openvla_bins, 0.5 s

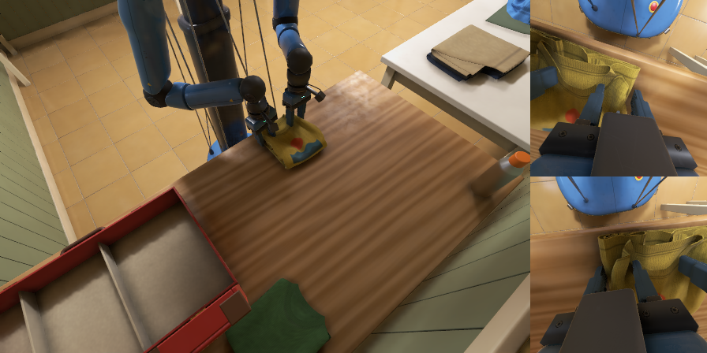R 5 -140 962, 18 50 85, 73 -65 23, 46. L 112 -214 1000, 3 63 78, 74 -53 41, 46. Base. Camera 1574, -5 -51 -86

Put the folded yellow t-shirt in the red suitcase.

128 129 131 128 128 128 124 128 129 130 128 128 128 125 128 128 128
